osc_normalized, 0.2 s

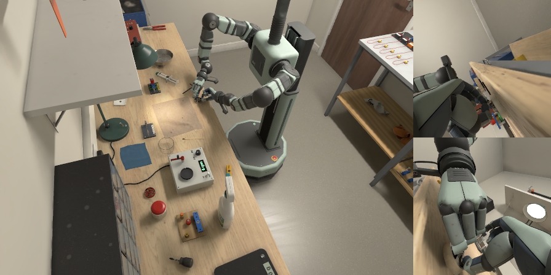R 510 27 45, 52 48 -71, 38 61 69, 39, tips 16 5 103, 13 76 106, 5 37 63, -8 34 56. L 476 26 26, 86 -32 -40, 35 94 0, 0, tips 15 -32 90, 16 -44 92, 5 -37 55, -9 -35 48. Base. Camera 832 1123 1115, -21 -58 -79, -95 32 2

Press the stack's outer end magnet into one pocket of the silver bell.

[0.000, 0.000, 0.000, 0.000, 0.000, 0.000, -0.08, 0.000, 0.000, 0.000, 0.000, 0.000, 0.000, 0.000, 0.000, 0.000, 0.000, 0.000, 0.000, -0.004, -0.008, -0.004, 0.000, 0.000, 0.000, 0.99, 0.000, 0.000, 0.000, 0.000, 0.000, 0.000, 0.000, 0.000, 0.000, 0.000, 0.000, 0.000, 0.000, 0.000, 0.000]
